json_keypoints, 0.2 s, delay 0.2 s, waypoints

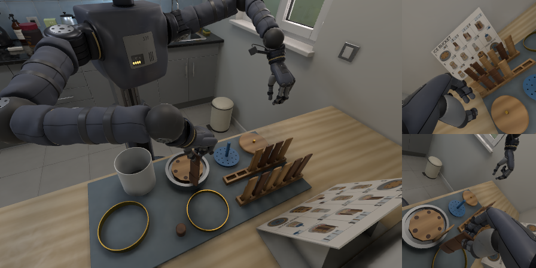R 549 -122 1112, 1 2 -100, -6 100 2, 3, tips 15 37 124, 23 56 126, 6 54 126, -10 42 56, -22 42 51. L 569 293 1143, 0 0 -100, -94 35 0, 17, tips 15 -31 124, 24 -63 126, 6 -63 126, -10 -40 66, -22 -39 60. Base. Camera 802 -388 1530, -50 55 -67, 72 70 5
{"right": {"points": [548.2, -125.1, 1232.1, 549.7, -133.7, 1111.9, 548.4, -110.8, 1112.4], "thumb": [15.1, 37.2, 124.2], "index": [23.3, 56.0, 125.6], "middle": [6.3, 54.1, 125.8], "ring": [-9.8, 42.0, 56.1], "little": [-22.0, 42.2, 51.0]}, "left": {"points": [569.0, 292.8, 1262.7, 551.6, 299.6, 1142.7, 586.3, 286.6, 1142.7], "thumb": [15.0, -30.9, 124.2], "index": [23.7, -63.1, 125.5], "middle": [5.8, -62.7, 125.5], "ring": [-9.8, -39.9, 65.6], "little": [-21.6, -39.2, 59.5]}, "base": [0.0, 0.0, 0.000]}

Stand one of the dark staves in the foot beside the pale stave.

{"right": {"points": [523.1, -145.9, 1212.1, 526.4, -151.7, 1091.8, 514.7, -134.4, 1092.5], "thumb": [14.1, 45.2, 121.2], "index": [22.8, 51.8, 123.6], "middle": [5.9, 49.2, 123.6], "ring": [-9.8, 43.0, 56.1], "little": [-20.9, 40.4, 52.3]}, "left": {"points": [569.0, 292.0, 1262.6, 551.4, 298.9, 1142.6, 586.4, 285.8, 1142.6], "thumb": [14.6, -30.6, 124.3], "index": [23.5, -62.7, 125.7], "middle": [5.8, -62.9, 125.6], "ring": [-9.9, -39.7, 66.3], "little": [-21.1, -39.2, 60.2]}, "base": [0.1, 0.0, 0.000]}
